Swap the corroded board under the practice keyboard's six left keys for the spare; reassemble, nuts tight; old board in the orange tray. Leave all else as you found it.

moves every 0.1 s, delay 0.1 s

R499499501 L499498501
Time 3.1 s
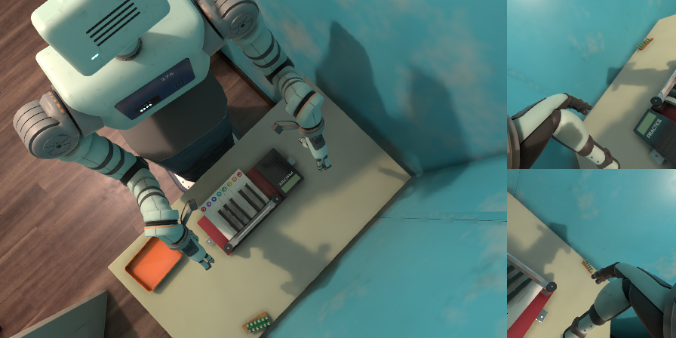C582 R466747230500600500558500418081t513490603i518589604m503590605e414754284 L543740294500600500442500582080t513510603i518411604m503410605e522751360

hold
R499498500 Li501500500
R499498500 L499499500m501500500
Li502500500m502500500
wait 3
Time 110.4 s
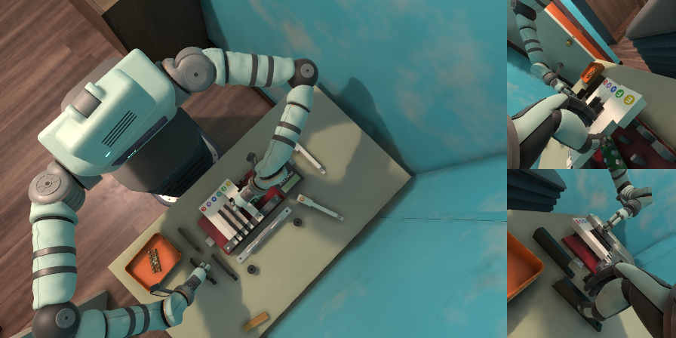C582 R460793206503600504571495571018t513525604i520555605m506555605e395696196 L493783263495599490570510571021t514477604i520444605m506444605e537736351

R499502501t500499500
Lt499485495
hold
Lt500486496
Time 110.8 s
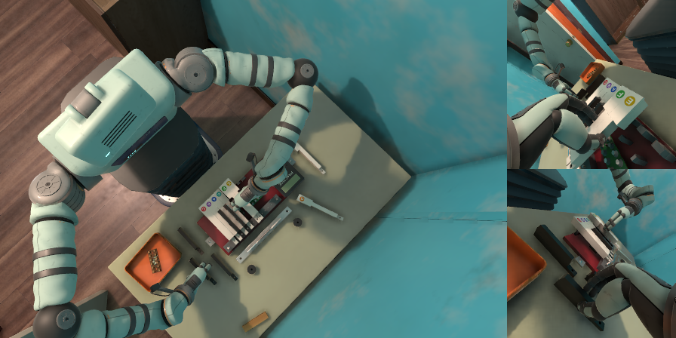C582 R460794206503600504571495571017t513524604i520554605m505554605e395698196 L493783263495599491570510571020t512477604i520444605m506444605e537736351

Lt501486496
Lt502486496
Lt503486496
L499499500
L499500500501500500500t503486496
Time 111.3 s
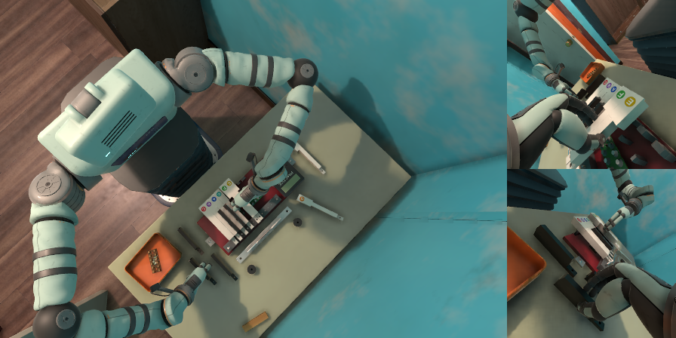C582 R460794206504600504571495571018t513524604i520554605m505554605e395698196 L493783263495599491570510571021t513477604i520444605m506443605e537736351

L499502501
L499505501
L499507501t501486496
L499506501t500486496
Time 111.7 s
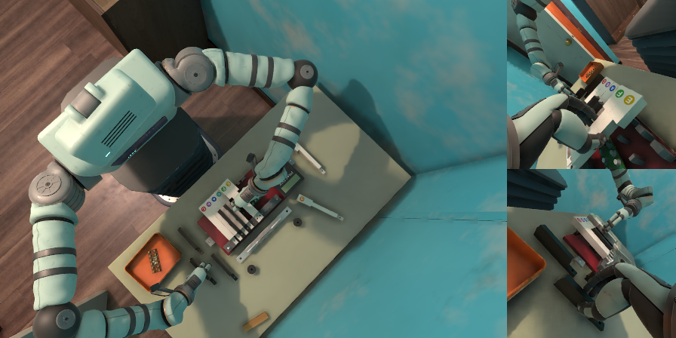C582 R460794206504600503571495571018t513524604i520554605m505554605e395698196 L493785263495600492570509571021t514477604i520444605m506444605e536737351

L499505501
L499505501t500486496
L500504500
L500502500
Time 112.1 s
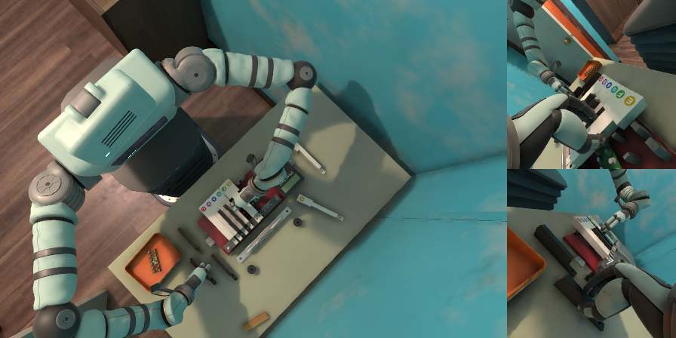C582 R460794206504600503571495571018t513524604i520554605m505554605e395698196 L493788263495600491570510571020t513477604i520444605m506444605e536739351

L499501500
L499502500
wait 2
L499499500t501486496i500507499
L499496500
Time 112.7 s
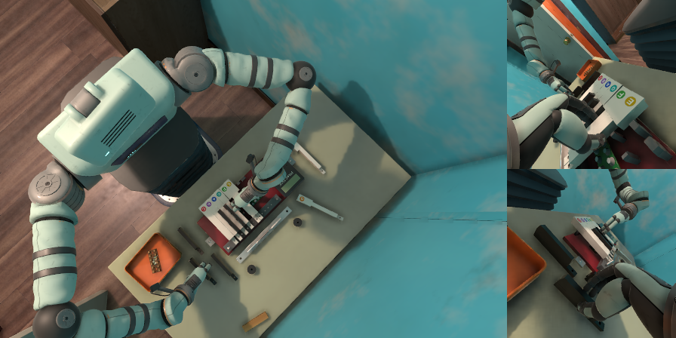C582 R460794207504600503571495571018t513524604i520554605m505554605e395698196 L493788263495600491570510571020t513477604i520444605m506444605e536739350

L499492500
L499488501t502486496i499507498
L499486502
L499487501
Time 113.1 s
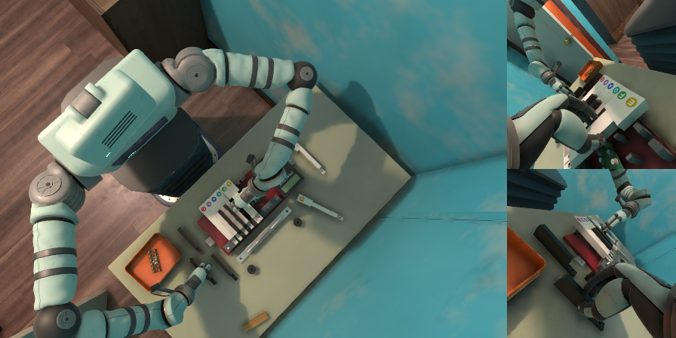C582 R460794206503600504571495571018t513524604i520554605m505554605e395698196 L493786263495600492570509571020t513477604i521444605m506443605e536738350

L500490500
L500493500
L499495501
hold
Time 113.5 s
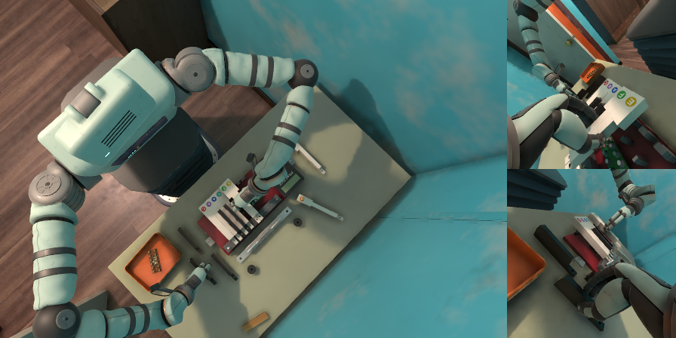C582 R460794206504600504571495571018t513524604i520554605m505554605e395698196 L493782263495600492570509571020t513477604i520444605m506443605e537735350

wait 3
Lt501486496
hold
hold
L500501500501501502500
L501503500502502504500
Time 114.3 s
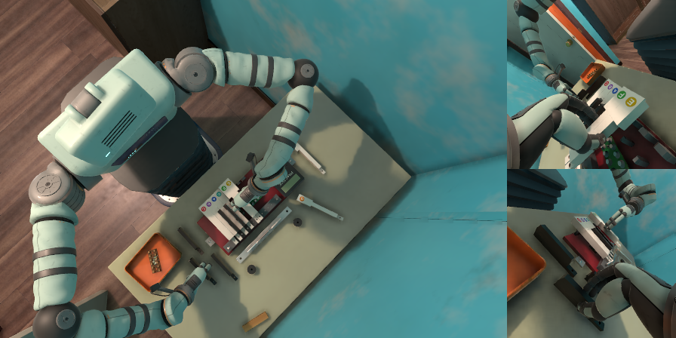C582 R460794206504600503571495571018t513524604i520554605m505554605e395698196 L493782263495600492570510570020t513477604i520444605m506443605e537736350

L500502500502501503500
hold
hold
L499501501
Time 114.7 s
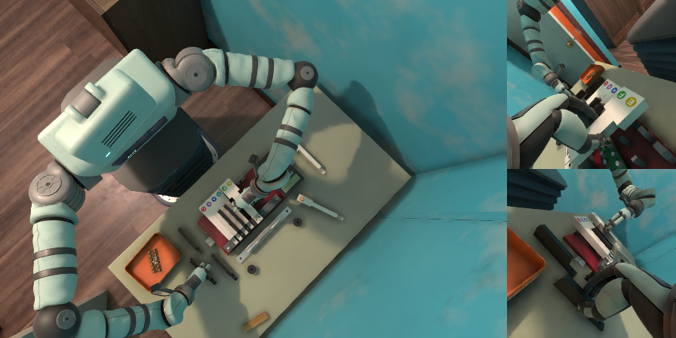C582 R460794206503600504571495571018t513524604i520554605m505554605e395698196 L493783263491599494571511570020t513477604i520444605m506443605e537737350

L499504501
L499506500
L499507500t502486496
L499506501500499500500
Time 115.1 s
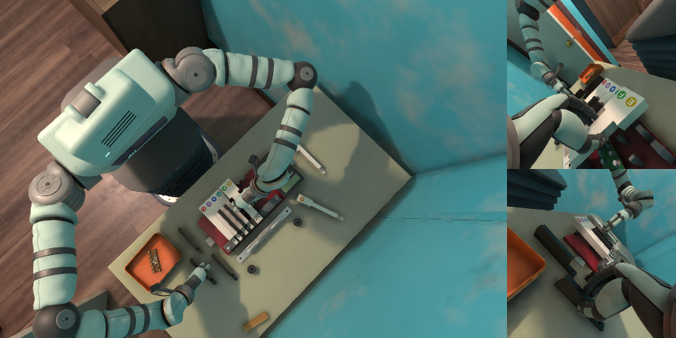C582 R460794206504600503571495571018t513524604i520554605m505554605e395698196 L493785263491599494571511570020t513477604i520444605m506443605e536738349

L499505501
L500504501
L500503500
hold
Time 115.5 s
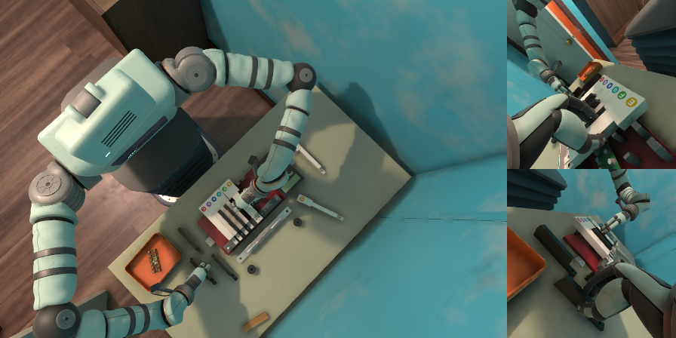C582 R460794206504600503571495571018t513524604i520554605m505554605e395698196 L493788263491599494570511570020t513477604i520444605m506443605e536740350

L500501500t501486496
L499501500t500486496
hold
hold
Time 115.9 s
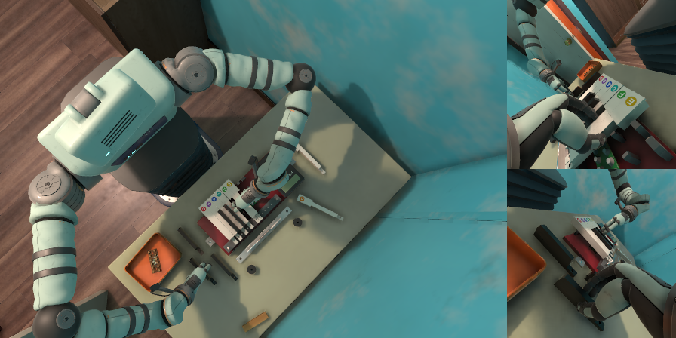C582 R460794206504600503571495571018t513524604i520554605m505554605e395698196 L493789263491599494570511570020t513477604i520444605m506444605e536740349

Rt500505500i500495500m501496500 Lt500493498i499503499m500503499
Lt501500500i500501500m500501500
Ri500495500m500496500 Lt500501500i500499500m500499500
Rt500504500i500495500m500495500 Lt500501500i500498500m500498500
Rt499500500i500499500 Lt500502500i500498500m500497500
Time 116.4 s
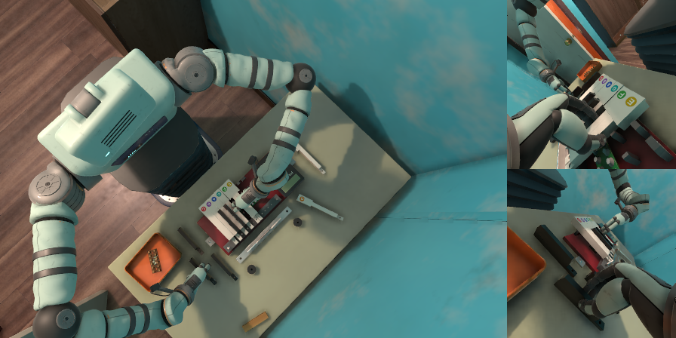C582 R460794206504600503571495571010t513528605i520550606m505550605e395698196 L493789263491599494570511570023t513479604i520443605m506443605e536740349

Rt500501500i500499500m499500500 Li500498500m500497500
Rt500508498i500496499m500499499 Lm500496500
Rt501514495i499493497m500496497
Rt502517493i498492496m500493496 Lm500496501
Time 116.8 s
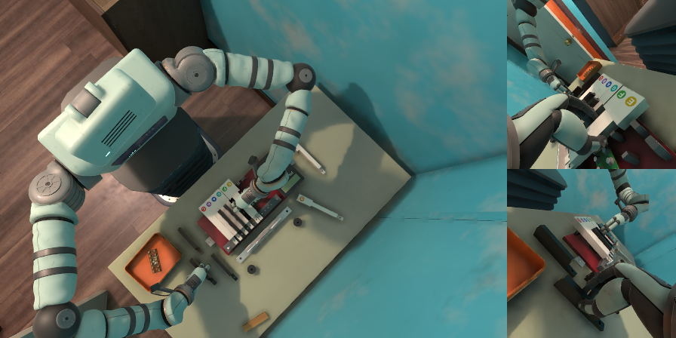C582 R460794206504600503571495571008t513529605i520548606m505549605e395698196 L493789263491599494570511570026t513480604i520441605m506442604e536740350

Rt502516494i498492497 Lm500495501
R499495501i498491497m499492497 L499492501
R499489501e495497500 L499481501m500495502
R501481503e493495500 L504478500500498500500t500501500m500499501
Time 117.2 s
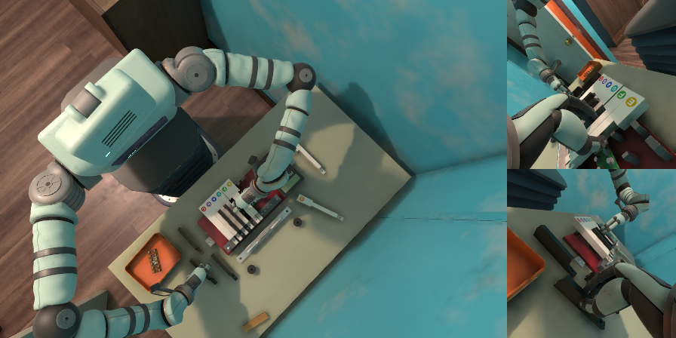C582 R460793207503600503571495571006t513530604i520548605m506549605e393697196 L493787263491599494570511570028t513481604i520440605m506438605e536738350

R504474508e494491502 L511485499500496500500i500499500m500501500
R510472516e498490503 L522492499499495500500m500502499
R516474524 L535495498499495500500
R521477532 L544496498499494500500
